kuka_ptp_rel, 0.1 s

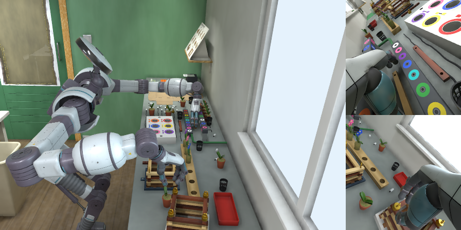R joints 129 101 -82 106 106 -68 -21, 564 -614 219, 1 0 -100, 90 43 1, 30, tips 21 33 153, 34 83 154, 9 83 154. L joints 95 53 -56 78 107 -86 -75, 772 348 21, 0 0 -100, 8 100 0, 119, tips 21 39 134, 29 -155 135, 6 -155 136. Torso joints 336. Base. Camera 507 -1596 976, 5 91 -42, 100 -4 3

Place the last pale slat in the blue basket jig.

L: PTP_REL {A1 -0.16, A2 -0.13, A3 -0.02, A4 -0.17, A5 -0.10, A6 0.12, A7 -0.16}
